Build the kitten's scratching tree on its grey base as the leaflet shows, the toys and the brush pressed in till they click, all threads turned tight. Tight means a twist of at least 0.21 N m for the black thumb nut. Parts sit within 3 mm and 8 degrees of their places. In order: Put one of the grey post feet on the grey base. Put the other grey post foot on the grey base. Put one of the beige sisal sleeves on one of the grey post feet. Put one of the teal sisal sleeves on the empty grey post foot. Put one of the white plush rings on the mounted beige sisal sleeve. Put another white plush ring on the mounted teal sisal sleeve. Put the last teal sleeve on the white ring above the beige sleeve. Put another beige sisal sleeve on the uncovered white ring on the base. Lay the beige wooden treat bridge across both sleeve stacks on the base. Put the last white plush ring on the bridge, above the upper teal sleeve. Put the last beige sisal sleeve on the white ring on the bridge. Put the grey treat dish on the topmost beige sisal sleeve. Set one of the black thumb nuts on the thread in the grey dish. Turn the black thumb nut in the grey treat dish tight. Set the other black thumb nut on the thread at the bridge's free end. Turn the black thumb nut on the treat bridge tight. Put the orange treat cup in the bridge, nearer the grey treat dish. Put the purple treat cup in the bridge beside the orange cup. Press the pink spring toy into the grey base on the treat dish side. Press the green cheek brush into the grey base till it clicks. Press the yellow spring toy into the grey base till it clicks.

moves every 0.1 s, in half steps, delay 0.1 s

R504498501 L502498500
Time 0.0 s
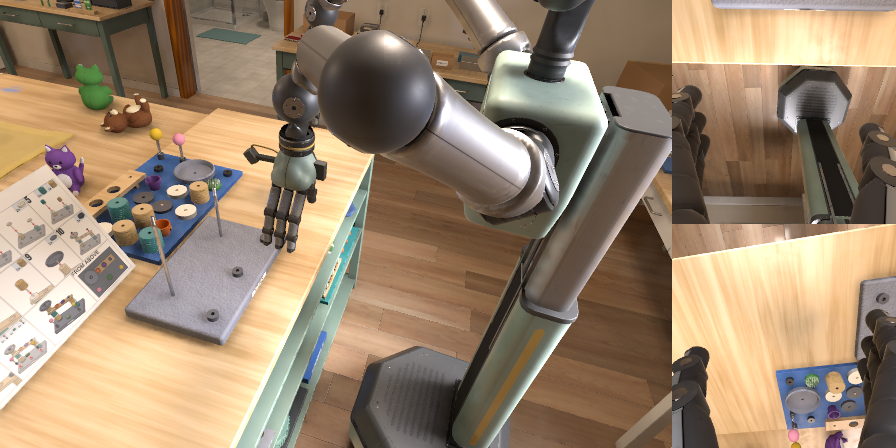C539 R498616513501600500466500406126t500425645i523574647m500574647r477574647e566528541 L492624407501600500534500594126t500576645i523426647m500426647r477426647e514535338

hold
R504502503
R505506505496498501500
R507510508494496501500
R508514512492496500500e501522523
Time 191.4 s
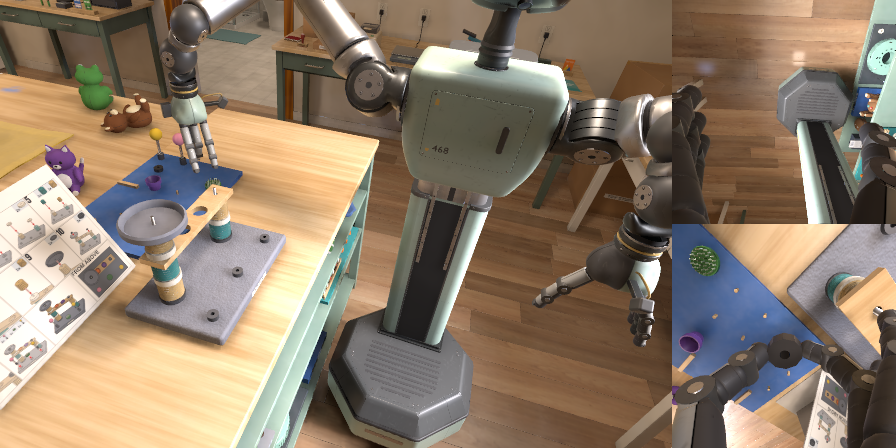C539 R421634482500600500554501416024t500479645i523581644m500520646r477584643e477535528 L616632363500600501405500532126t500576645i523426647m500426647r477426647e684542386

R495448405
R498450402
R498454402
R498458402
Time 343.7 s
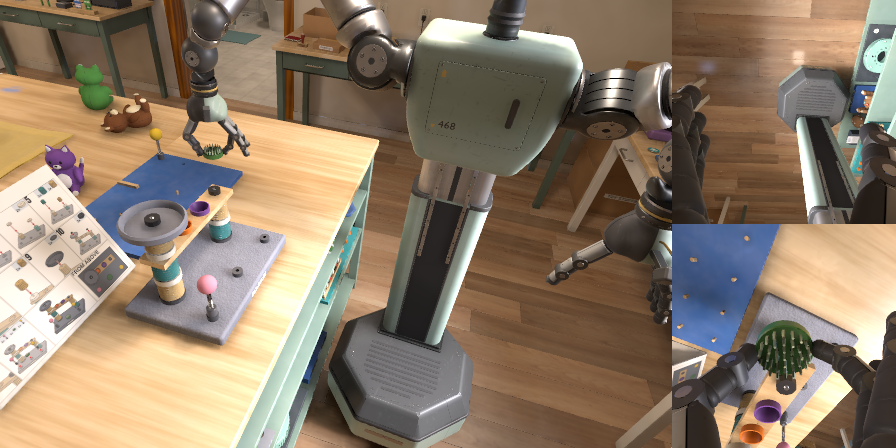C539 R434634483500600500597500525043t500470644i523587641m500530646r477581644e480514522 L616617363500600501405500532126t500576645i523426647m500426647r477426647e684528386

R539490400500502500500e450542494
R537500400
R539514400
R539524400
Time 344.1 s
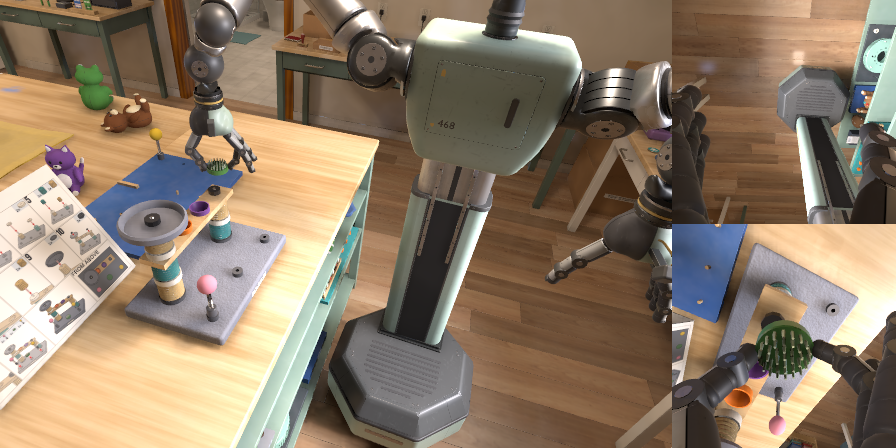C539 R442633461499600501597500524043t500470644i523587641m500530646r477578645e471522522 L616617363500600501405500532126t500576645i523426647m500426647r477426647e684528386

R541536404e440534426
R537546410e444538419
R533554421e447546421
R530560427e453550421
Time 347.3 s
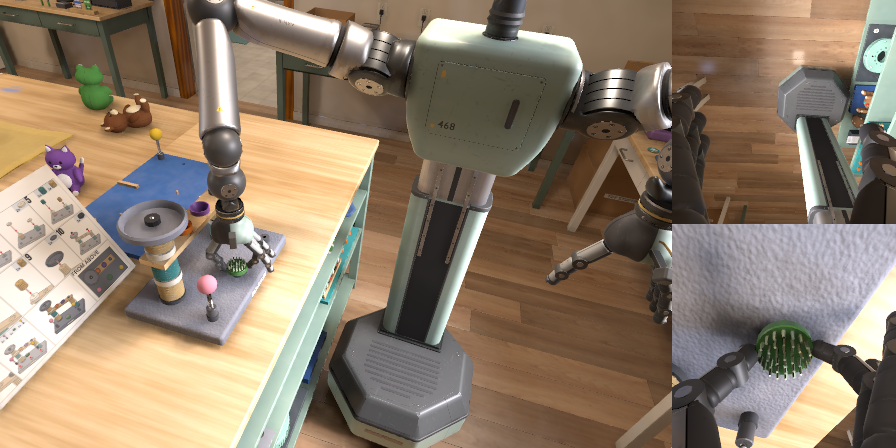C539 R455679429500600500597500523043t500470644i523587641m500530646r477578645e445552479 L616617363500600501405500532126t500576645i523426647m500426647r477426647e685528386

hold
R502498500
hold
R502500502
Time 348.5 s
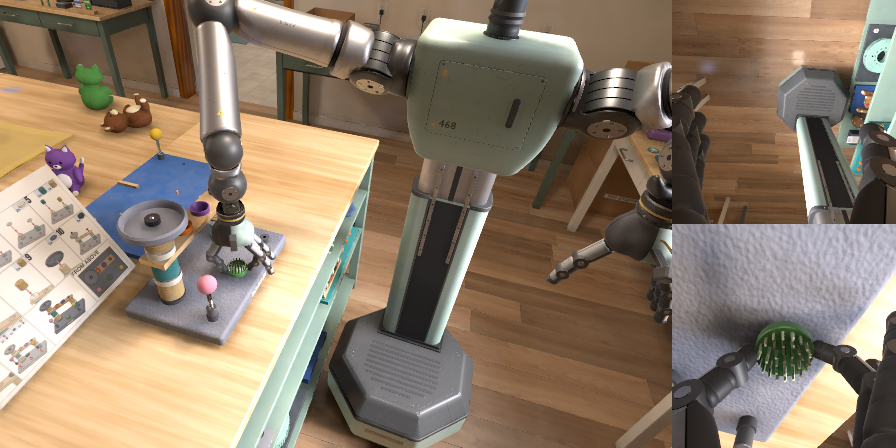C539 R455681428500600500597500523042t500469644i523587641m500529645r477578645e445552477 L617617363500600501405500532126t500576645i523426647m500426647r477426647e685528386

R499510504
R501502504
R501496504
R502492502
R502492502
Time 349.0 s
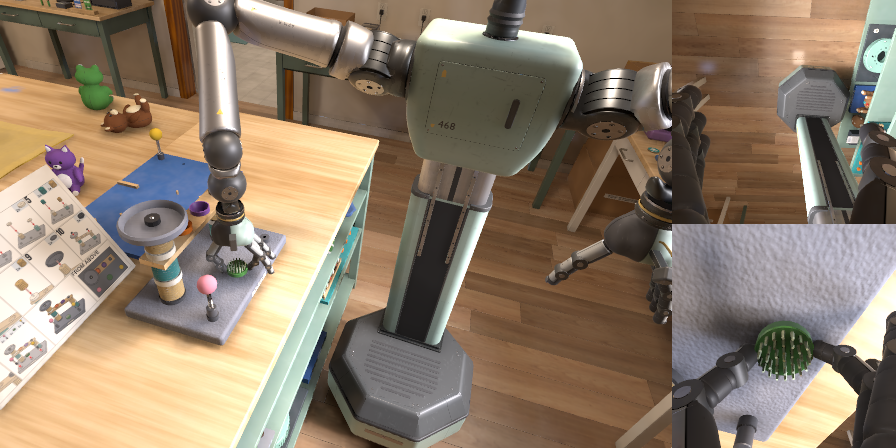C539 R455680429500600500597500523042t500470644i523587641m500530646r477578645e445552478 L616617362500600501405500532126t500576645i523426647m500426647r477426647e685528386

hold
hold
Rt500512497m500481495
Rt500501500m500499500
Rt500499500m500501500
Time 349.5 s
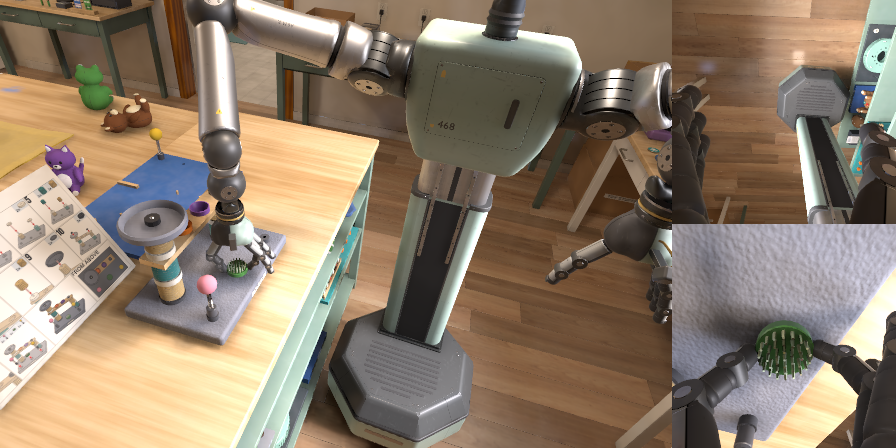C539 R455680429500600500597500523043t500469644i523587641m500530646r477578645e445552478 L616617363500600501405500532126t500576645i523426647m500426647r477426647e685528386

hold
Rt500499500
Rm500500499
Rt500496500m500503500
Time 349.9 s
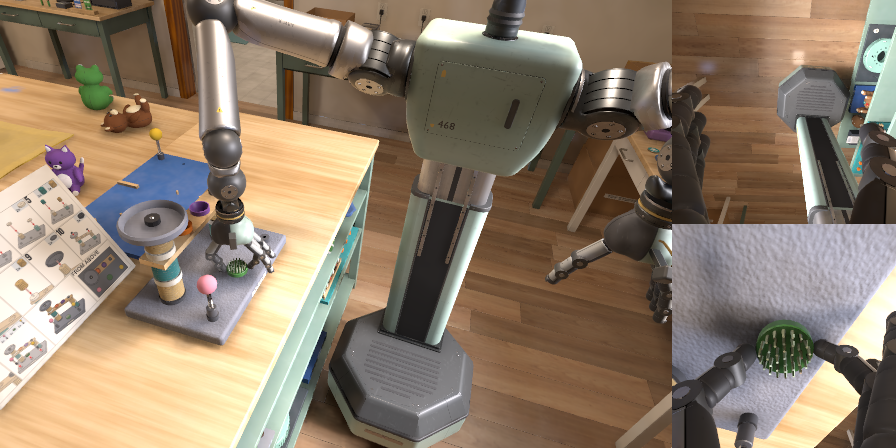C539 R455680429500600500597500523048t500467645i523587641m500533646r477578645e445552479 L616617363500600501405500532126t500576645i523426647m500426647r477426647e685528386

Rm500504500
Rm500503500
Ri500508495m500501500r500512494
Rr500516490
Rt500499500i500508494r500517489
Ri500508494r500514490
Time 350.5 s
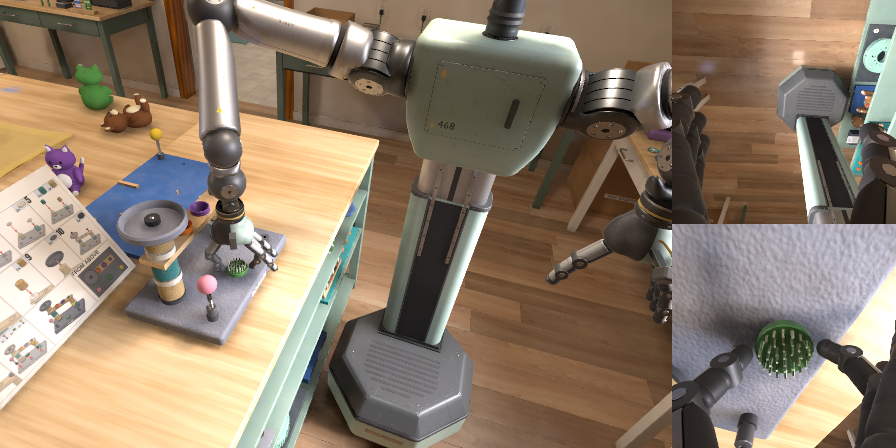C539 R455680429500600500597500523054t500464644i523593637m500535646r477589639e445552478 L616617363500600501405500532126t500576645i523426647m500426647r477426647e685528386

Ri500508493m500500501r500510493
Ri500507494r500506495
R502496502
R502488502i500503498r500502498
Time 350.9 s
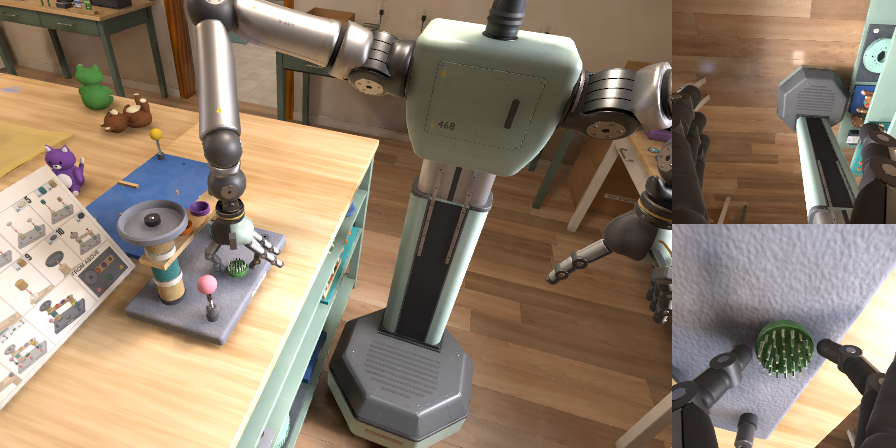C539 R455680429500600500597500523055t500463644i523599632m500536647r477600631e445552478 L616617363500600501405500532126t500576645i523426647m500426647r477426647e685528386

R502472502i500504496r500504496
R504452503500502500500i500503497r500504496
R505436503498504500500i500502498
R511424508498510500500r500503498
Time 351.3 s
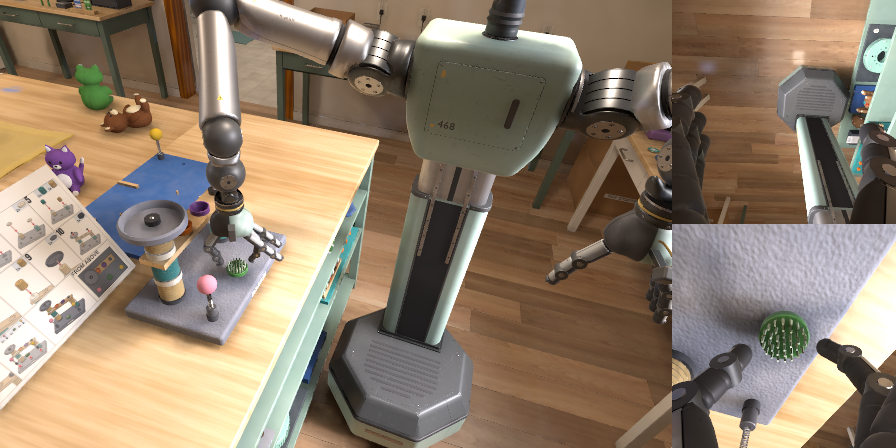C539 R455673429500600500598500522055t500463644i523602629m500536647r477600632e446549482 L616617363500600501405500532126t500576645i523426647m500426647r477426647e685528386

R516408513496516499500e517462555
R513422515498514500500r500503497e515468544
R506460509500508500500e508482518
R504490503r500501499
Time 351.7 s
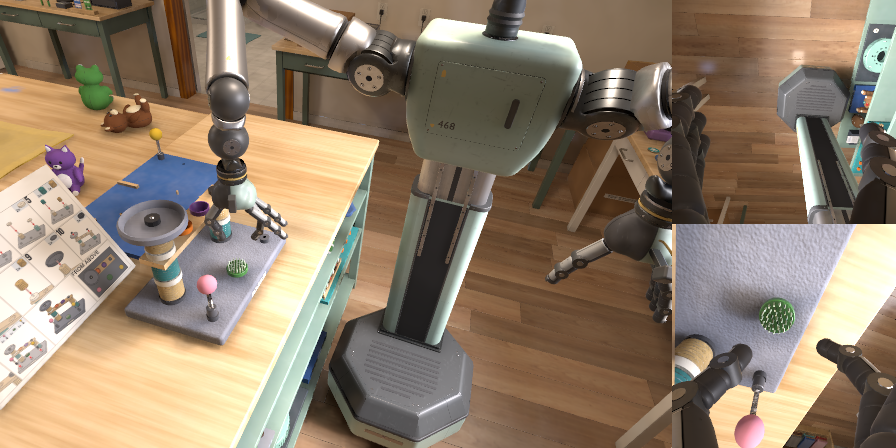C539 R457656431500600497599500513055t500463644i523603629m500536647r477602629e449543494 L617617363500600501405500532126t500576645i523426647m500426647r477426647e685528386

R500500500500500500500
hold
hold
R502462519498510502500t500503501m500496500e516468522
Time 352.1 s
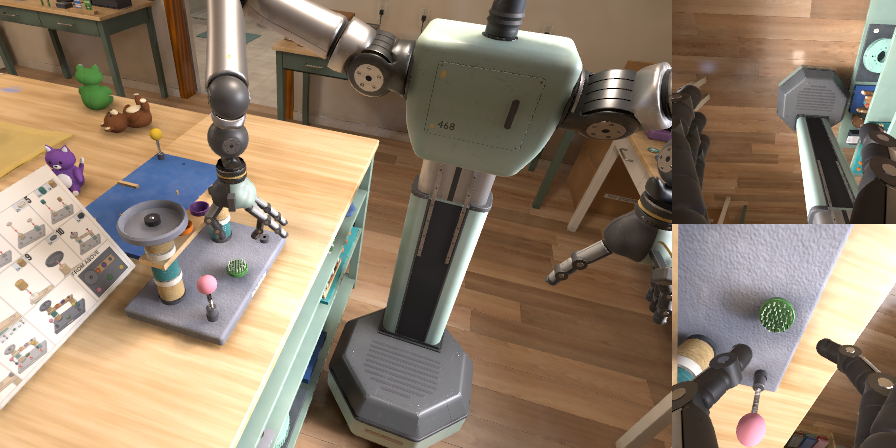C539 R457656430500600497599500513055t500463644i523603629m500536647r477603629e449542494 L616617362500600501405500532126t500576645i523426647m500426647r477426647e685528386

R503426533496518501500t500504501m500495500e534446554
R494420546494522499500t500505501m500495500e544446575
R483432560494526499500t500505500m500494500e550452582
R469446569494526501500t500501500m500498500e556456581
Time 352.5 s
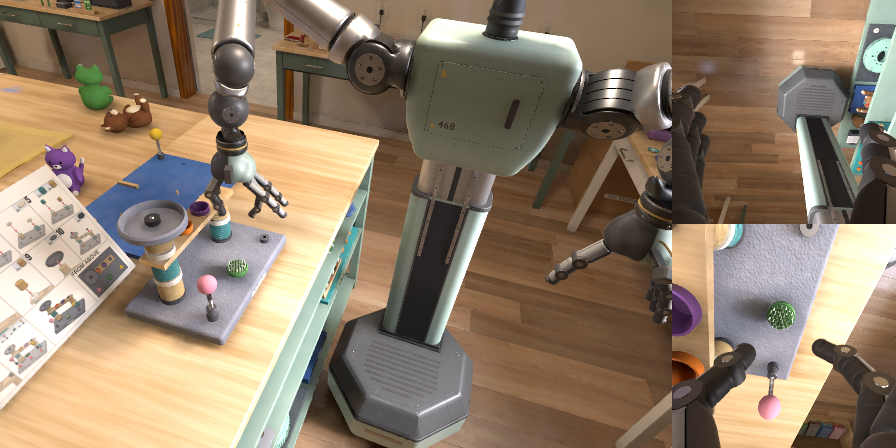C539 R456643438500600494600500499047t500467645i523603629m500531647r477603629e456533505 L617617363500600501405500532126t500576645i523426647m500426647r477426647e685528386

R457462579494528501500t500507498i500498502m500490497r500498502e563462581
R449476585492532500500t500502500i500500501m500498500r500500501e564472575
R445488589491534502500t500504499m500495499
R444496590491536502500t500500501m500502501
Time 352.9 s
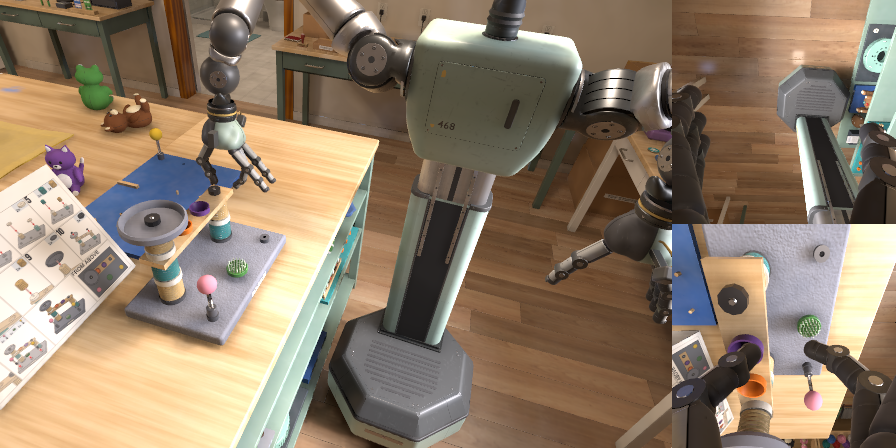C539 R446636455497599488597500476036t500471645i523603629m500525646r477603629e469525523 L616617363500600501405500532126t500576645i523426647m500426647r477426647e685528386

R445504589491536502500
R447510585493536505500i500501499r500501499
R448512581493536505500
R448514581493536505500m500501500
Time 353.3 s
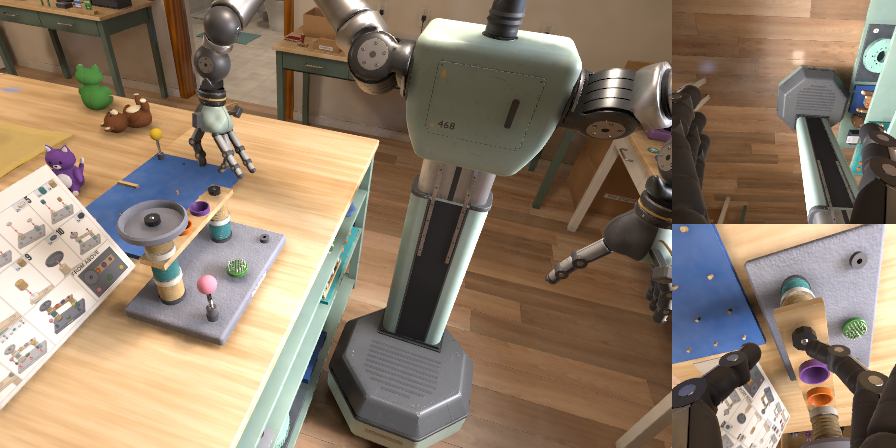C539 R434637473491598483587500451038t500471645i523601630m500526646r477601630e480524534 L616617363500600501405500532126t500576645i523426647m500426647r477426647e685528386

R448518581492536507500i500502498
R450522581494536507500
R453522578494534507500
R453524578494536509500
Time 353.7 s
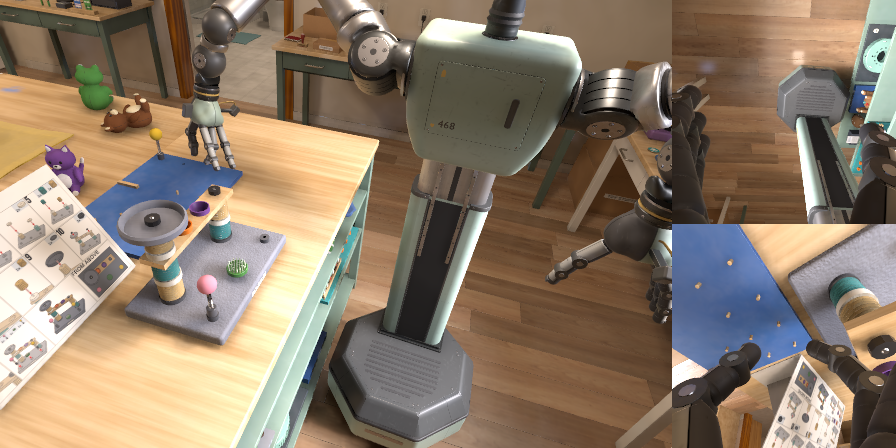C539 R423642491482597482571500430038t500471645i523601631m500527647r477601630e484527541 L616617363500600501405500532126t500576645i523426647m500426647r477426647e685528386

R451526580494536509500
R453526578494536507500e499516512
R453528578496536507500e494518509
R450532581496536509500e493528513
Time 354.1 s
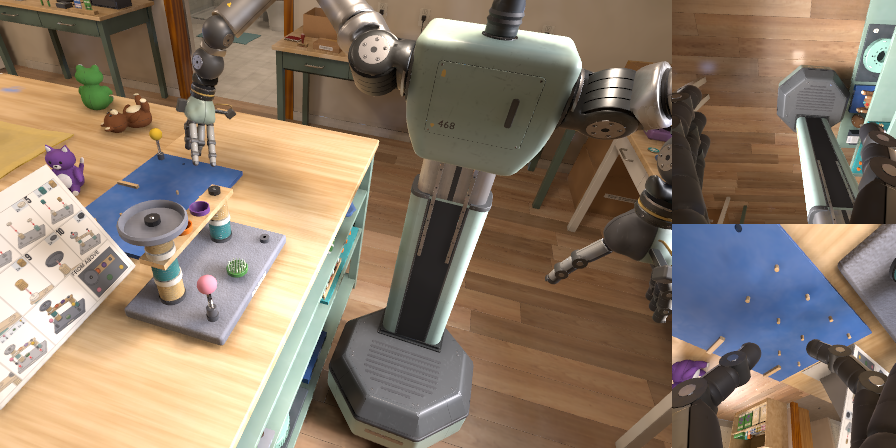C539 R412648508472595484549500413038t500471645i523601631m500527647r477601630e486532546 L616617363500600501405500532126t500576645i523426647m500426647r477426647e684528386

R451532580496536509500e492534517
R450534581498536510500
R448536581498534510500
R448538581498532510500
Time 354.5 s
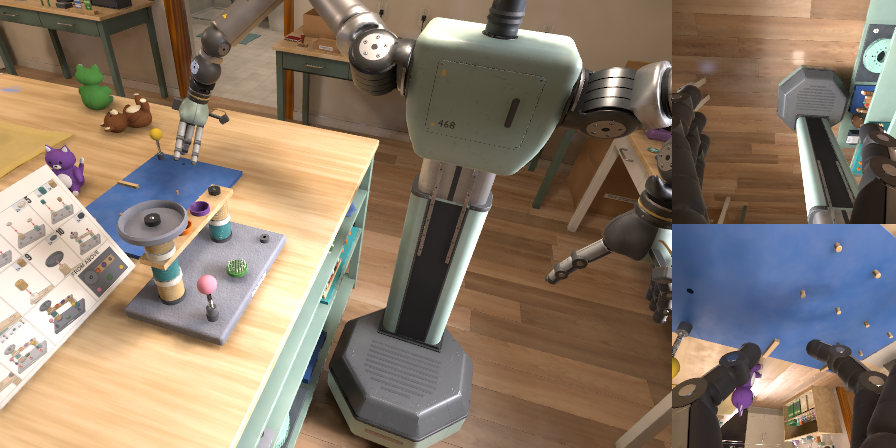C539 R400655525463592490525500403038t500471645i523601631m500527647r477601630e484539549 L616617363500600501405500532126t500576645i523426647m500426647r477426647e684528386

R448538581500532510500
R448540581500532508500
R449542577500528508500
R449544575500524508500
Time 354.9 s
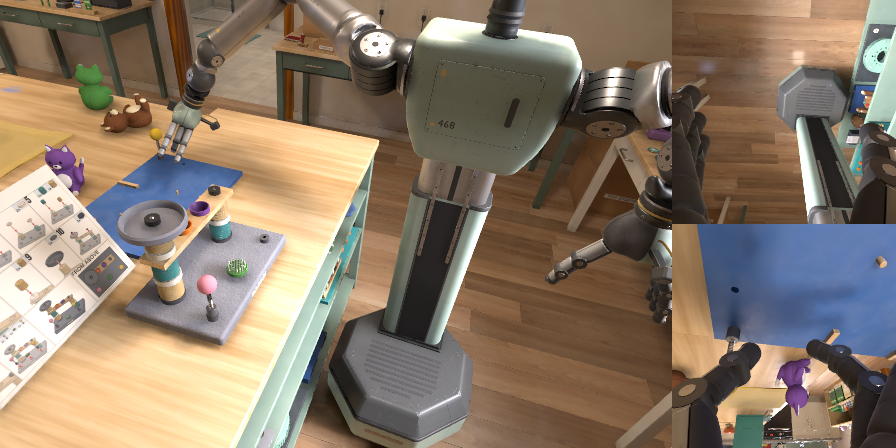C539 R388664543456590499502500400038t500471645i523601631m500527647r477601631e479549550 L616617363500600501405500532126t500576645i523426647m500426647r477426647e684528386

R448544575501522506500
R450542565501520504500e468566487
R460536547501514504500e475564491
R474524527501510504500
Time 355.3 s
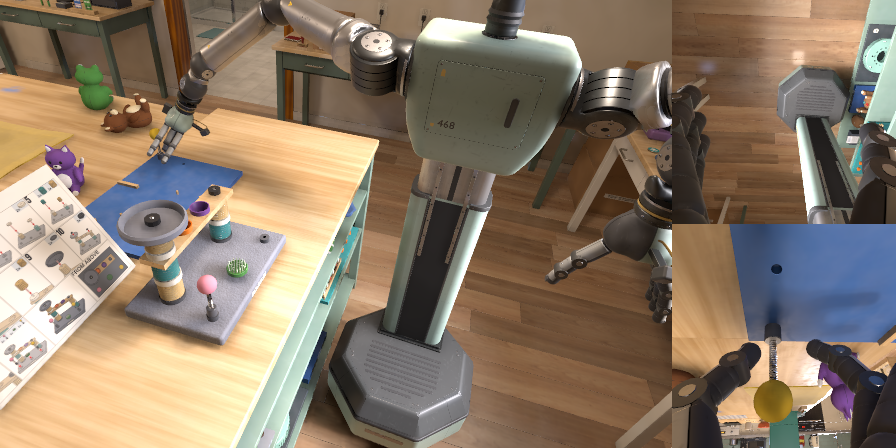C539 R377674558453588506486500401038t500471645i523601631m500527647r477601631e472562548 L616617363500600501405500532126t500576645i523426647m500426647r477426647e684528386

R489510512
hold
hold
hold
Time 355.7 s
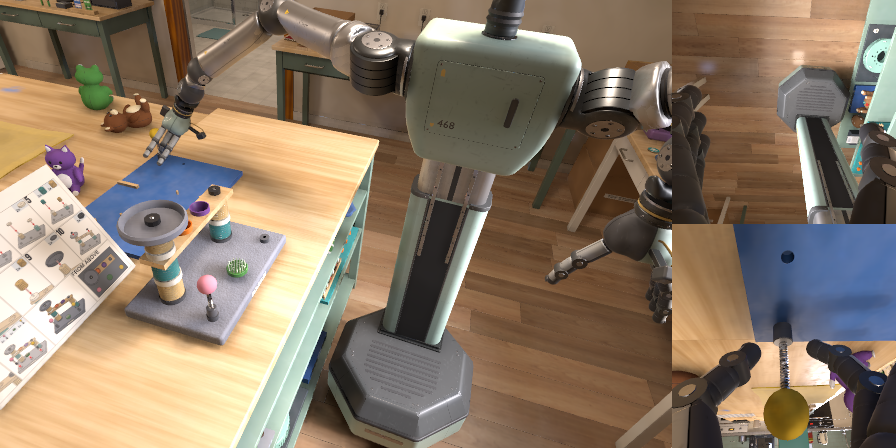C539 R374677560452587508483500401038t500471645i523601631m500527647r477601631e469568546 L616617363500600501405500532126t500576645i523426647m500426647r477426647e685528386

hold
hold
R504498501
hold
